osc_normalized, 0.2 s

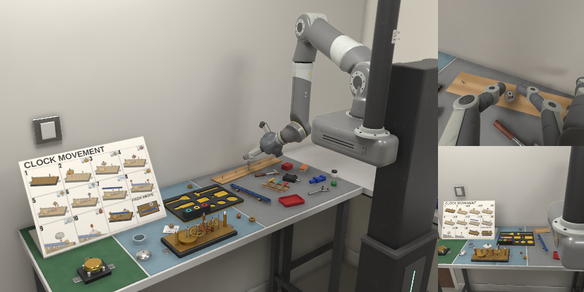R 643 3 949, 78 26 -58, 34 -94 3, 20, tips 0 -23 176, 30 125 157, 0 21 178, -30 125 157. Camera -691 1082 1599, 78 -53 -34, -56 -83 0

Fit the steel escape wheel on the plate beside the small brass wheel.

[-0.003, -0.001, -0.071, 0.000, 0.000, 0.000, 0.74, 0.000, 0.000, 0.000, 0.000, 0.000, 0.000, 0.000, 0.000, 0.000, 0.000, 0.000, 0.000]
